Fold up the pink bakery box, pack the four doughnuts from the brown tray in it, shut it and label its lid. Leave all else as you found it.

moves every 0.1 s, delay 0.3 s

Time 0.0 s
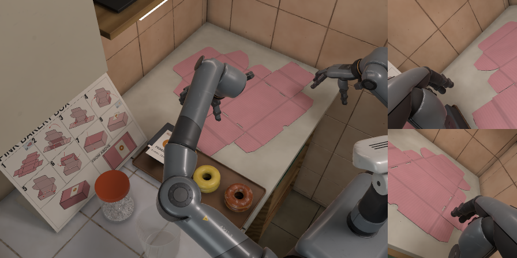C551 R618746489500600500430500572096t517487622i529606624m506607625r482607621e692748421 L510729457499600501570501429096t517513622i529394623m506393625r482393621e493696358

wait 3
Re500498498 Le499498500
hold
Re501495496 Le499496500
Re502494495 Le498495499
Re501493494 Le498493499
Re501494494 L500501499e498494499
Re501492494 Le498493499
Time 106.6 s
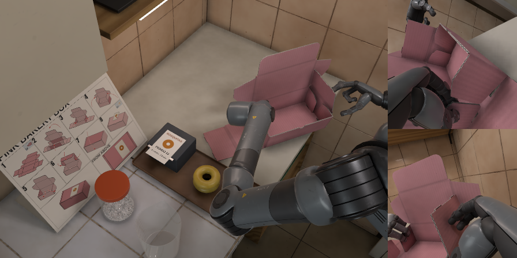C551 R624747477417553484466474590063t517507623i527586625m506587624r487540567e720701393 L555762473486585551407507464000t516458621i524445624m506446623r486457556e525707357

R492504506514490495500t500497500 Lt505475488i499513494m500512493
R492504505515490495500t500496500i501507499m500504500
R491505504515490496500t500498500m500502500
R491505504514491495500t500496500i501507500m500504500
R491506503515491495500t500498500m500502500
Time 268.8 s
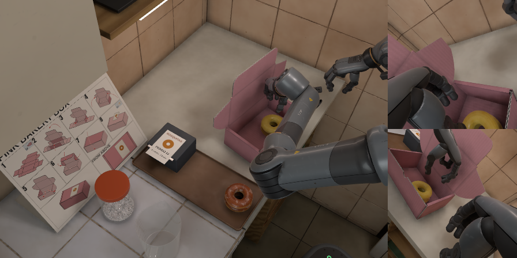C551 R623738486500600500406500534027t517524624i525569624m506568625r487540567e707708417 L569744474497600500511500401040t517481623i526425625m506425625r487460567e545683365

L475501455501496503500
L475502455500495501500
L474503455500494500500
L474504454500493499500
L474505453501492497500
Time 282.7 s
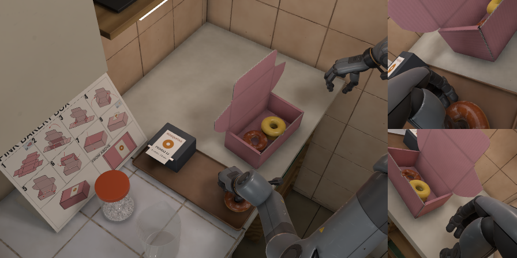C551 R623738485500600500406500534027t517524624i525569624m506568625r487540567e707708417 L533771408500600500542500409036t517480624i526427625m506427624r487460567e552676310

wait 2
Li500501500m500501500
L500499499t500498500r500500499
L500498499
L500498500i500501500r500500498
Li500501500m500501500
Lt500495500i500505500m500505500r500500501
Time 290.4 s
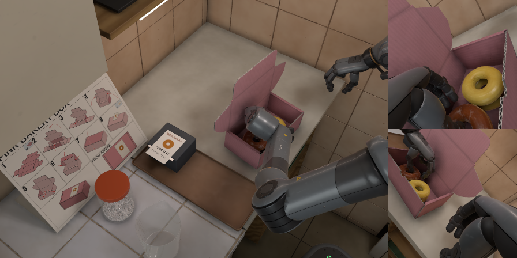C551 R623738485500600500406500534027t517524624i525569624m506568625r487540567e707708417 L555762462501599512499512401033t516478623i526428625m506428624r487460567e545686348

hold
hold
L500501501
hold
hold
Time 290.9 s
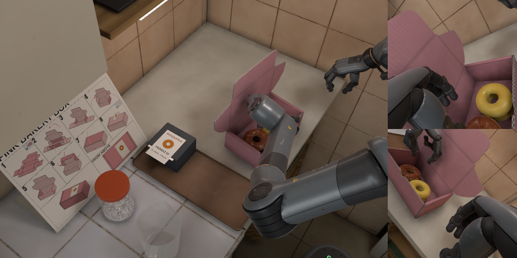C551 R623738485500600500406500534027t517524624i525569624m506568625r487540567e707708417 L555744459500599515499515401039t516481623i526425625m506425624r487460567e540678343

R496503497498501507500i500501500m500501500
R493506496496501515500t500499500e509496489
R491506497495501518500m500501500e510496491
R492503500494501517500i500501500m500501500
R491498503493501517500
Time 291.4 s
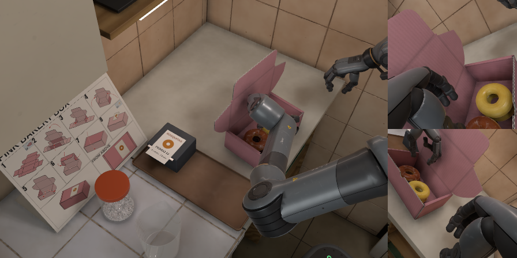C551 R622738485499600499406499534027t517524624i525569624m506568625r487540567e707708416 L555745460500599515499515401039t516481623i526425625m506425624r487460567e540678343

R490494506492501517500t500499500m500501500 L501500500500499500500i500501500
R489490508490501516500 L505500496499492500500
R487485510489500515500t500499500i500501500m500501500 L510500493498485499500t501500500i500499500
R485480513488500513500 L512499491498482499500t501495500i500501500m500502500r500500499
R483477515486500512500t500499500i500501500m500501500 L512498491498482499500t500499500r500501500
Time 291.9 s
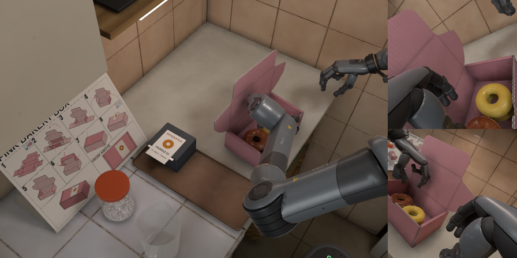C551 R616739485465593487412472538030t517524624i526570624m506570625r487540567e710707414 L555745460500599515500515401039t516481623i526425625m506425624r487460567e540678343

R478474516485500511500e490501531 L512499491497481499500t500496500i500503500r500500499
R473471516484500509500t500499500i500501500m500501500e489499534 L511500491497481499500t500501500m500501500r500500501
R470469516483501506500t500499500 L511500491497482500500t500497500i500501500m500501500r500499500
R466469515482502505500t500499500i500501500m500501500 L511499491497482500500t500500501i500501500m500501500
R462469513482503503500t500499500 L512499490497481499500t500497500i500501500m500501500
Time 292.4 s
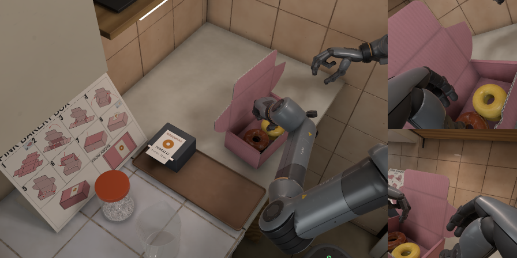C551 R606727492444576467420462547032t517522624i526571624m506571625r487540567e705709425 L560744455498599511531511405035t517479623i526427625m506427624r487460566e550690339

R458470511482503501500t500499500i500501500m500501500 L512500490497481499500t500501500m500501500
R455471509483503500500t500499500 L512500491497482499500
R457475507485504499500e475492526 L511499492497484500500t500501500
R473485503491503499500e490493518 L507499495498490500500
R491495501
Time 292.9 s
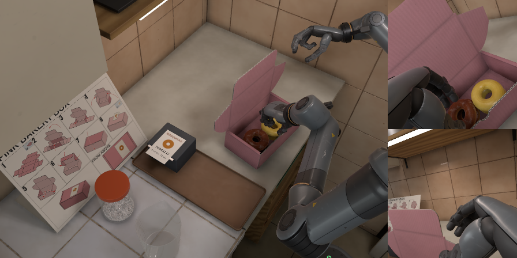C551 R587710499437557447425474561034t517521624i526572624m506573625r487540567e690708441 L566744449497600505562506422031t517476624i526429625m506428624r487459566e561698339

hold
R501500498500500500500
R501500499 L500500500500500500500
hold
hold
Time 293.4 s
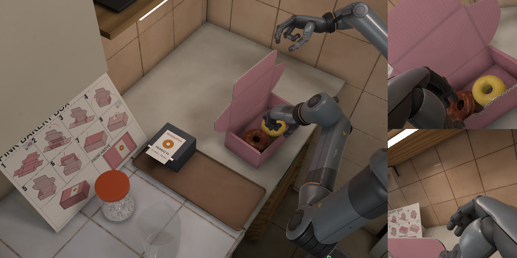C551 R575703501436550441427485567035t517521623i526573624m506573625r487540567e684705449 L569744447497600503574504432032t517478624i526429625m506429624r487459566e566702341

hold
L501500500
hold
hold
hold
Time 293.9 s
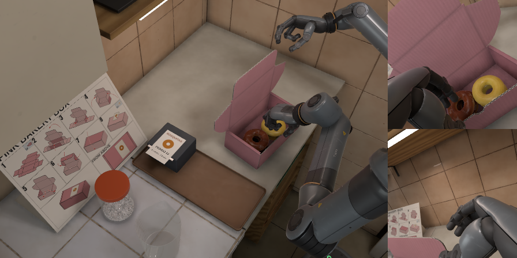C551 R575703501436550441427485567035t517521623i526573624m506573625r487540567e684705449 L569744447497600502574504432032t517478624i526429625m506429624r487459566e566702341

R493505496t500501500m500499500 L499514499t500498500e498499498
R487510491t501507499i500498500m500496499r500500499 L497527498t501492498i500503499m500503499r500500499
R484511488500501500500t500502500i500499500m500497500r500501500 L497529498t500497500i500504500m500504500r500501500
R484510488500501500500t500504500i500496500m500495500r500501500e498501497 L498524498t500492498i500504499m500504499r500500499
R485510487t500503500i500496500m500496500r500500501e499500499 L499519499t499502501i500500501m500500501r500500501
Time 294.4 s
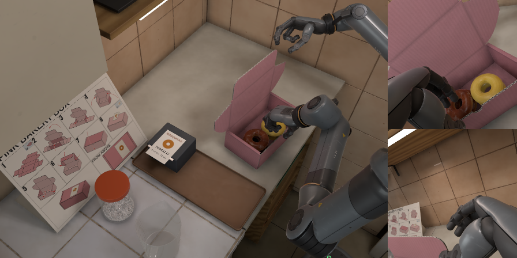C551 R573704499436549441427485567035t517521623i526573624m506573625r487540567e683705448 L569748447497600502574504432031t517477624i526429625m506429624r487459566e566702341

R488509489t500503500m500495500e501500501 L501515500t500498501i500503501m500504501
R493505493t500503500i500496500e502500501 L501509500t500500501i500503501
Rt500501500i500499500m500499500 Lt500497499i500503499m500502499
Rt501511497i500495499m500495498r500500498 Lt501484496i499509498m500508497r500500498
Rt500503500i500497500m500497500r500500499 Lt500498499i500503499m500502499r500501500
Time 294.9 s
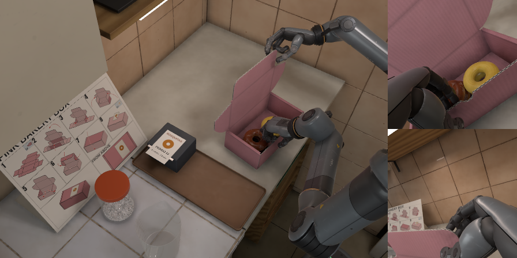C551 R565710493436550442427485567023t517527623i525568624m506566625r487540567e682706447 L568759446497600502573503432022t517472623i525433625m506433625r487459567e567702341

Rt500502501i500497501m500496501 Lt501491498i500506499m500506499r500500498
Rt499499502i500498501m500497501r500500501 Lt500508502i500500501m500501502r500500501
Rt500502501i500496500m500495500 Li500502501m500502501
Rt500505500i499494500m500494500 Li500502501m500503501
Rt500506500i499494500m500495500 Li500504500m500505500
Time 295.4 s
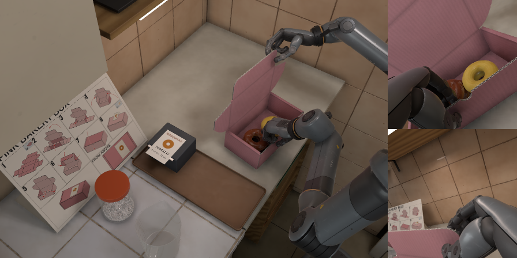C551 R565710493436550442428485567014t517532623i525564625m506561625r487540566e682706447 L568759446497600502573504432006t517463621i525441623m506440623r487460566e567702341

R500500500t500505500i499495500m500495500 Li500505500
Rt500505500i499494500m500496500 Li500505500m500505500
Rt500505500i499494500 Li500505500m500504500
Rt501512495i500494497m500495496r500500499 Lt501489497i500504498m500504497r500500499
Rt503524489i499489494m500490493r500500497 Lt502477492i499509495m500509494r500500497
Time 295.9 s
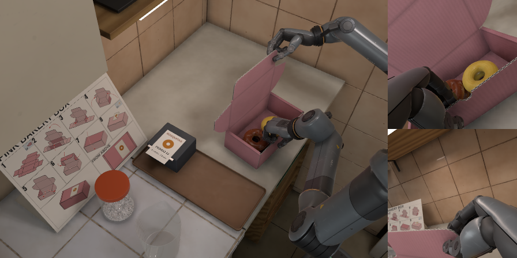C551 R565710493436549442428485567001t517537624i524557625m506554625r487540567e682706447 L568759446497600502573504432009t517471623i524445625m506445625r487460567e567702341

Rt504532483i499485492m500486491 Lt503469487i499513493m500512492
Rt504530485r500500497 Lt503475489r500500497
Ri499484493r500500497 Li499513494m500512493r500500497
Rr500500497 Lt503476489r500500497
Rr500500497 Lr500500497
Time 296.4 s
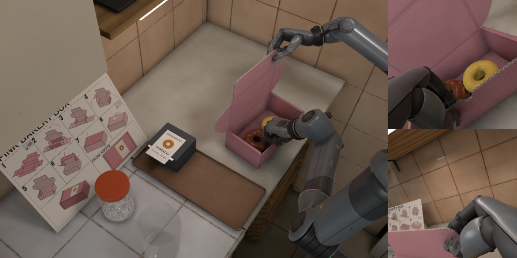C551 R565710493436550442428485567000t517541623i524555625m506553624r487540564e682706447 L568759446497600502573504432000t517463621i524449623m506449623r487460564e567702341

Lr500500497
Rr500500497
Lr500499497
hold
Rr500501498
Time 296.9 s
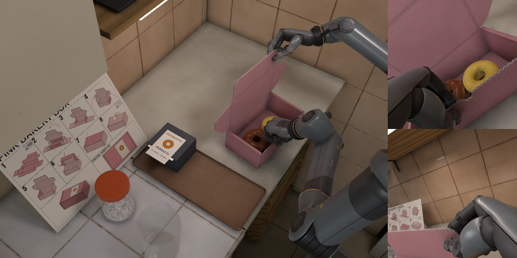C551 R565710493436550442428485567000t517541623i524555625m506553624r487540560e682706447 L568759446497600503573504432000t517463621i524449623m506449623r487460560e567702341

Lt504476490r500499499
R501499500 L500499499
Rr500502499
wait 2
L501504500
R501499500501500501500 L501508500
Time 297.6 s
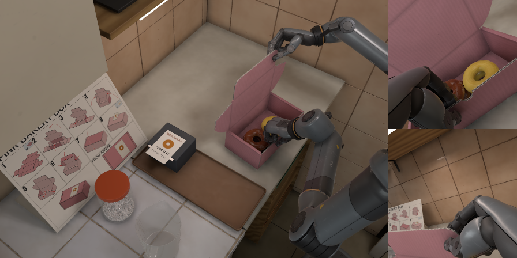C551 R565710493436550442428485567000t517541623i524555625m506553624r486542556e682706447 L568759446497600503573504432000t517462622i524449623m506449623r486458557e567702340

R503500498505500506500 L501507499
R505500496509500511500
R506501495512500513500
R507502495512500513500
R507502495512500514500i499482492e512503492
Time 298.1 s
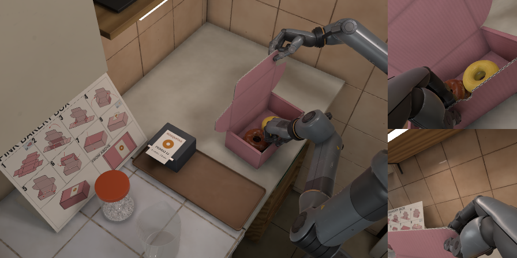C551 R566710493434549443428480567000t517541623i524555625m506552624r486543556e683706446 L568759446497600503573504432000t517462622i524449623m506449623r486458556e568702341

R506502495512500514500e513501496
R506502496513500514500m500488494e508501494
R507503495513500514500e504502492
R507504495513500514500e502502492
R507506495512500513500e499502492
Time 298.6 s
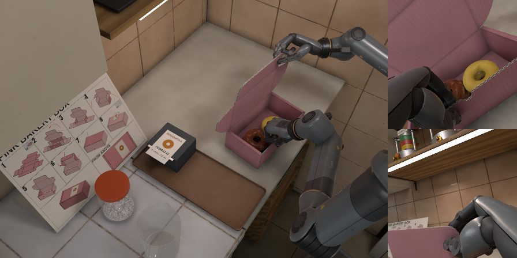C551 R570710489421542454438446557000t518541623i524557625m506551623r486543556e689708440 L568759446497600503573504432000t517462622i524449623m506449623r486458556e568703341

R507507495512500513500t502528486i498479490m500490494e496502492
R507508495513500514500e494502494
R507511495513500514500e492502496
R506515496513500514500e489501500
R504518497513500514500t500526487i498477490e487499505
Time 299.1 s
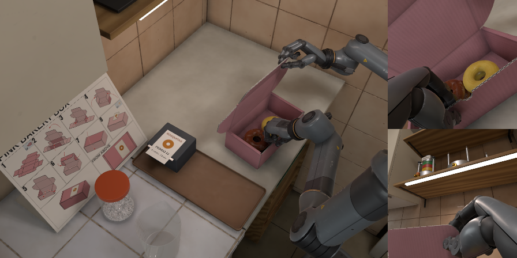C551 R573712486412531463455422542000t519541623i524558626m506550623r486543556e690709436 L568759446497600503573504432000t517462622i524449623m506449623r486458556e568702341

R503521499513500513500e485498509
R501524500513500512500e480497510
R500525501512500512500t499518492i499482493m500490495e475496512
R499525502512500512500t500506498i500495499m500495498e472493517
R497524502511500511500t502500500i500503501m500498499
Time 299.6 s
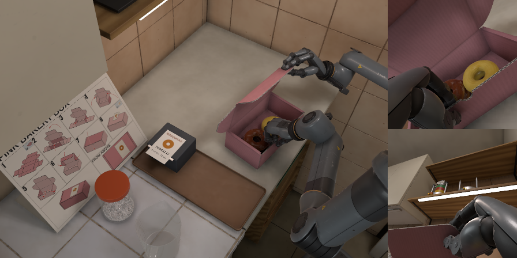C551 R576717483406515469478405521000t519543622i524558625m506553625r486543556e685709436 L568759446497600503573505432000t517462622i524449623m506449623r486458556e568702341

R496522503509499509500t502500500i500505501m500498499
R496517502506499505500t502502499i500502500m500495498
R499508501t501501500i500502500m500494498
R504501500499498497500t501498499i500503500m500495497
R511495502497498496500t500491500i501507500m500502497r500499503
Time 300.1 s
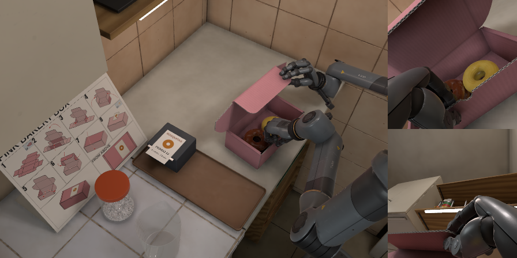C551 R576726485404500471500400502002t519541623i525560626m506560627r486543556e671705446 L568759446497600503573505432000t517462622i524449623m506449623r486458556e568702341

R519491505496499495500t499494500i500501499m500497496r500499505
R530487509497500495500t498491501i500504499m500502497r500498506
R535485512496500495500i500501499m500500497r500498506e537507488
R525490518493501492500t498491500i501507499m500508500r500499505
R511497523490502489500t499493500i500504500m500507501r500499504
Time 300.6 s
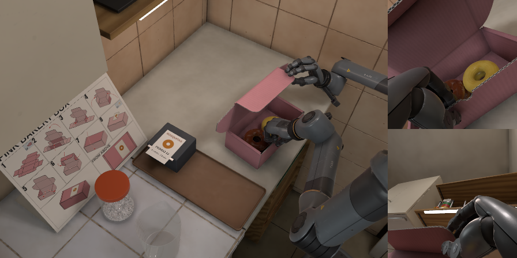C551 R582723486405503470496400504011t519535623i525564625m506562624r487542560e675706444 L568759446497600503573504432000t517462622i524449623m506449623r486458556e568703341

R502502525489503487500m500506502
R499504525488503486500 Lt505476489m500512494r500499500
R499505524488504486500
R498506523488504486500
R496507521489504485500
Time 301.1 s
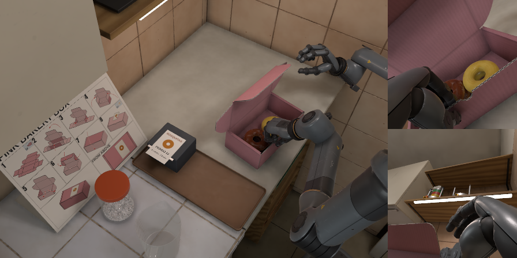C551 R591721496405516473478404520027t517525623i526569625m506569624r487540566e689708441 L568759446497600503573504432000t517462622i524449623m506449623r486458556e568702341

R495508520489504485500e514494513
R493508518489504486500t500499500e514493515
R492508516489504486500
R491509514489504485500
R489509513489503485500
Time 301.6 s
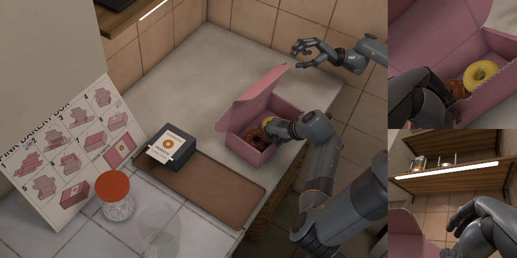C551 R590725508410535474457420542028t517525623i526569625m506569625r487540566e695705446 L568759446497600503573504432000t517462622i524449623m506449623r486457556e568702341

R487510512488503485500
R486510510488503485500i500501500
R485510507489504485500
R483510505489504485500
R481510503489503485500e495462542
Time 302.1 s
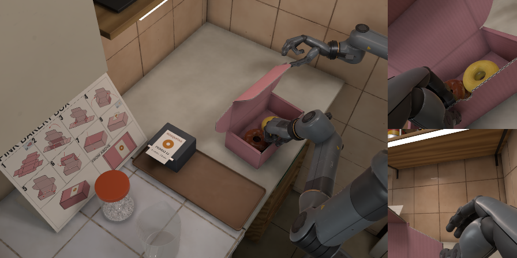C551 R585731515420552470441445560029t517524623i526569625m506569625r487540566e700699457 L568759446497600503573504432000t517462622i524449623m506449623r486457556e568703341

R479510501489503485500
R482510502491504486500e482456539
R485508500492503489500e482474522
R486506500492502491500t500501501e485498504
R491505502495502494500e491509496
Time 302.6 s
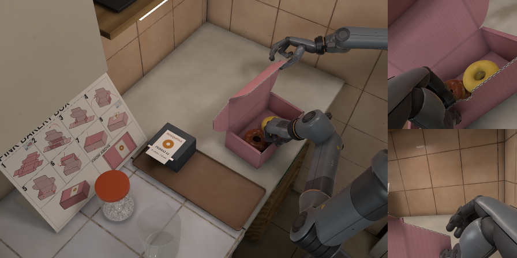C551 R577735518434566464435474572030t517523623i526570625m506569625r487540566e698682477 L568759446497600503573504432000t517462622i524449623m506449623r486457556e568702341

Re497507496
Rt500502500
hold
Rt500502499
Re501510493
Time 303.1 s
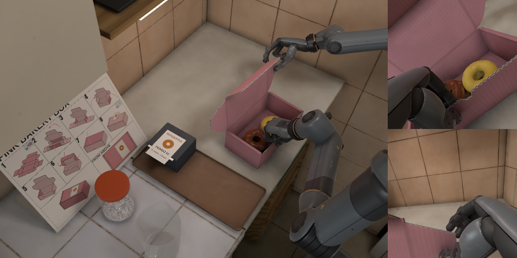C551 R573737518440569460436487576031t517522624i526570625m506569625r487540566e693677482 L568759447497600503573504432000t518462622i524449623m506449623r486457556e568703341

R499501501t500502499e500521485
R499500502t500503499e499525480
R500500502e497525478
R500500503500501500500e494525476
R500500503e491524475
R500501503t500503500e488523475
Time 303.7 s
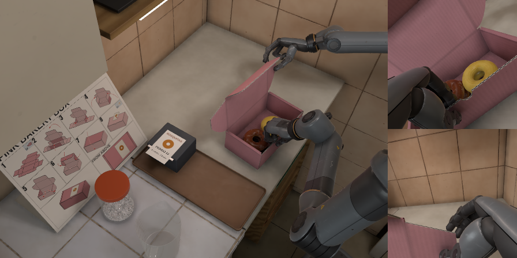C551 R572737518440569460435488575030t517523624i526570625m506569625r487540566e692685476 L568759447497600503573504432000t518462622i524449623m506449623r486457556e568703341

R501501503e486521474
Rt500504500e483519474
R500501502e480516474
Re484510481
R499501501
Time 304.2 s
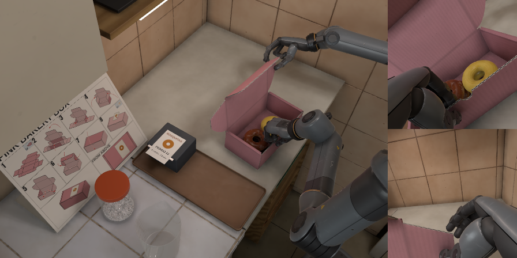C551 R573737518440569460436488576030t517523624i526570625m506569625r487540566e687697463 L568759447497600503573504432000t518462622i524449623m506449623r486457556e568703341

Rt499502499
hold
hold
R506500503
R513500505
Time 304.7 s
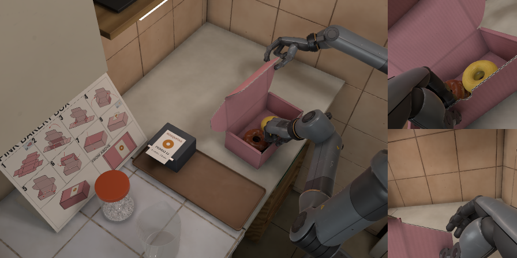C551 R573737518440569460435488575029t517524624i526570625m506569625r487540566e681702456 L568759447497600503573504432000t518462622i524449623m506449623r486457556e568703341

R514501510
R510501515t500501500
R499501517
R490501515t500499501
R491500509
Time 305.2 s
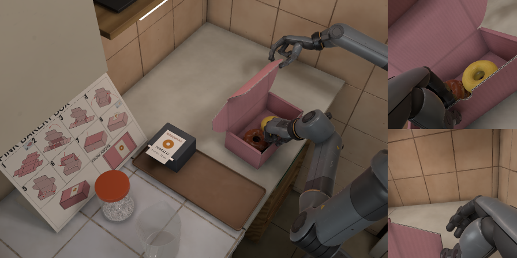C551 R577737521440569460436488575028t516525623i526570625m506569625r487540566e684701456 L568759447497600503573504432000t518462622i524449623m506449623r486457556e568703341

Rt501498500
R500501501
hold
R498501498m500501500
R493501485501499499500
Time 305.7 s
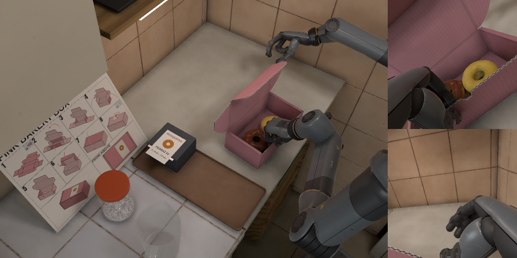C551 R575737526440569460436488575029t517524624i526570625m506569625r487540566e680699461 L568759447497600503573504432000t518462622i524449623m506449623r486457556e568703341

R490502473t500498500i500502500m500502500
R501502472499499500500
R514501477497498501500t500497500i500503500m500503500
R518501481495497502500t500496500i500503500m500503500
R513502483493497503500t500495501
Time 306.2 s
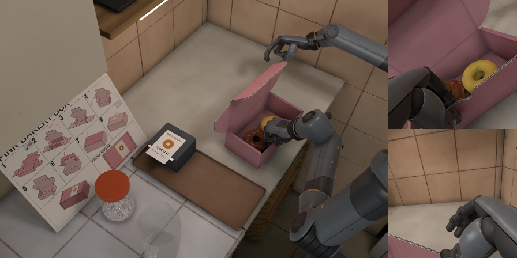C551 R573738520441570460435488575030t517523623i526570625m506570625r487540566e681701457 L568759447497600503573504432000t518462622i524449623m506449623r486457556e568703341

R505502483493497503500t500492501i500504500m500504500
R499501482493497502500i500502500m500502500
R494500482492496502500t500490500i501505500m500506500
R491500482492496503500t500494500i500501500m500501500
R488500484493497503500t501490499i500504500m500504500
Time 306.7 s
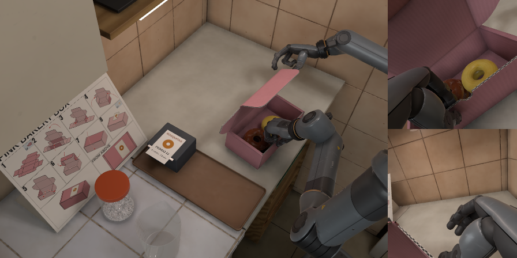C551 R579738507440563450432492573040t517518624i526576625m506575625r487540566e688704451 L569759446497600503573504432000t518462622i524449623m506449623r486457556e568703341

R488500485494497503500t502495500i500500499m500499500
R489500488495497502500i500500499m500500499
R491501491496498501500t502502500i500497500m500497500
R492501493497499501500t501506500i500497501m500497500
R493501493497499501500i500496500m500496500
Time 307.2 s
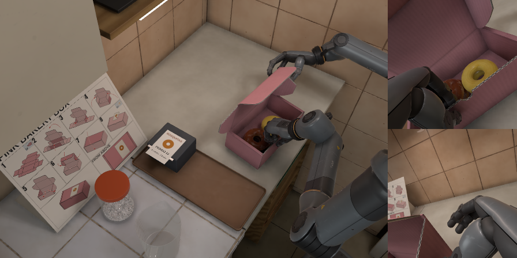C551 R575738498441553439427498569051t516510623i526579624m506579625r487540566e686705450 L568759446497600503573504432000t518462622i524449623m506449623r486457556e568703341

R493500493497499501500t501505500i500495500m500496500
R493500494498499501500t501505500i500495500m500495500
R493500496i500496500m500495500
R493500497t501506500i500495500m500495500
R493500498t501500500i500499500m500501500
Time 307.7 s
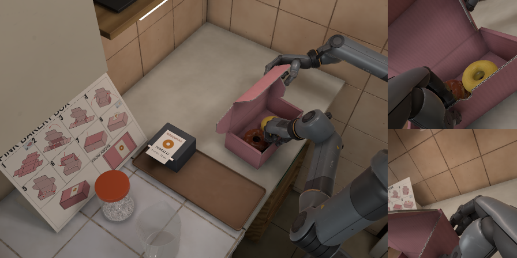C551 R571738494442548435425500567040t516516623i526573624m506574624r487540566e684705449 L568759447497600503573504432000t518462622i524449623m506449623r486457556e567702341

R493501498t501505499i500498499m500499499r500500499
R494501498r500501498
R495501498t501506500i500497500m500496500
Rt501504500m500497500
Ri500498500r500500499
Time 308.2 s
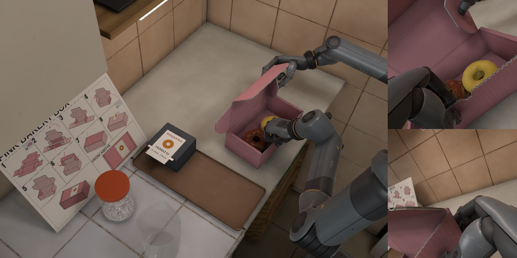C551 R568738492442548434425500566031t516521623i526569624m506570624r487540566e682705449 L568759447497600503573504432000t518462622i524449623m506449623r486457556e567702341

Rt501504500i500497500m500497500
hold
Rt500504500i500497500
Rt500506499i500495499m500496499r500500499
Rt500508499m500495499
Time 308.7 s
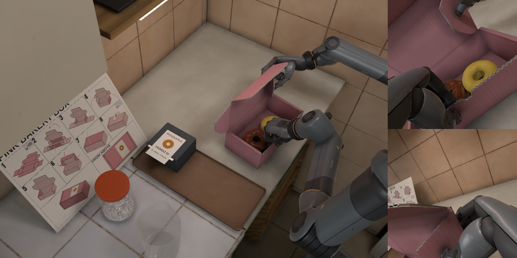C551 R567738492442548434425500566025t517525623i525566624m506566624r487541564e681705449 L568759447497600503573504432000t518462622i524449623m506449623r486457556e567703341

Rt501509498i500495499m500495499r500500498
Rt501510498i500495499m500495499
Rt501509498i500494499m500494498r500501498
R500500501t501509498i500494499m500494498
R503500503t501509498i500494499m500493498r500501498
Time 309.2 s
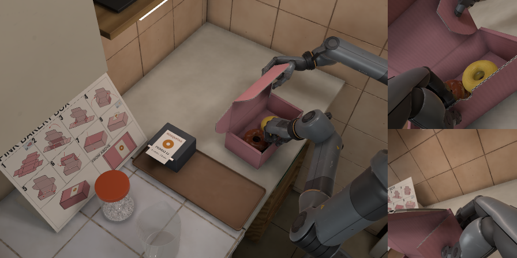C551 R567738492442548434425500566017t517529623i525563624m506563624r487541562e681705449 L568759447497600503573504432000t518462622i524449623m506449623r486457556e568703341

R506500506t501507498i500496499m500495499
R511501510t500501500i500499500m500499500r500499500
R516501514t500498500i500501500m500501500r500499501
R519498518t500497501i500502500m500501500
R519494520t499500500i500499500m500499499
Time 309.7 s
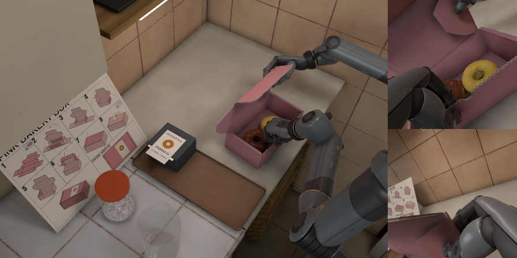C551 R568737493442548434425500566008t517535622i525559624m506559624r487542560e681705449 L568759446497600503573504432000t518462622i524449623m506449623r486457556e568703341

R520487523t500499500i500500499m500500499
R519484525t500495500i500505500m500505500r500500502
R512489517t500489501i501511501m500511501r500500504
R504496506t500491501i501510501r500500504
Rt500494501i501507501r500500504
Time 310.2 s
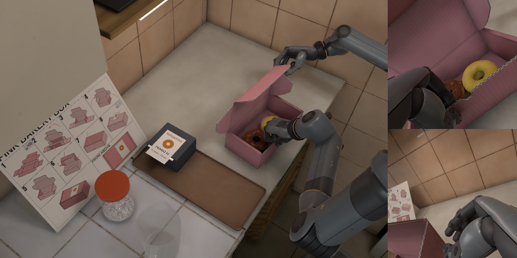C551 R579733503441548435425500567011t517532622i525560624m506561623r487541561e686703453 L568759447497600503573504432000t518462622i524449623m506449623r486457556e568703341

Rt500497500m500503500
Rm500501500
Rt500499500
R499502501
hold
R498501501
